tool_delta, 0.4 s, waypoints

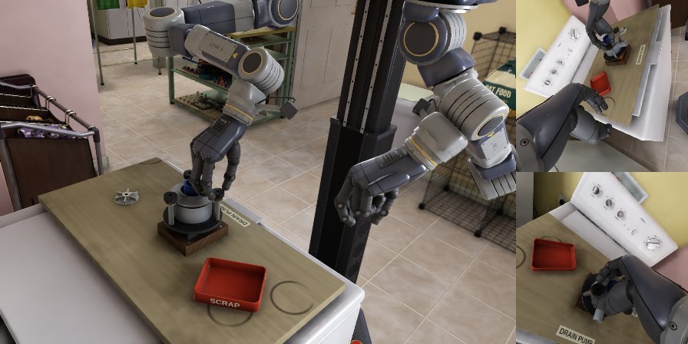R -48 421 669, 0 100 0, -71 0 -70, 28, tips 15 26 124, 24 68 125, 6 68 125, -10 41 66, -21 39 60. L 208 395 566, 0 100 0, 100 0 0, 27, tips 15 -26 124, 24 -68 125, 6 -68 125, -10 -40 66, -21 -39 59. Base. Camera 567, 4 49 87, 100 -7 0

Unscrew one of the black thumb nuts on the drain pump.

R500500504500500500498t500503500i500498500m500499500r500500500l500500500 L500500500500500500501t500500500i500499500m501499500r500500500l500500500 B500500500
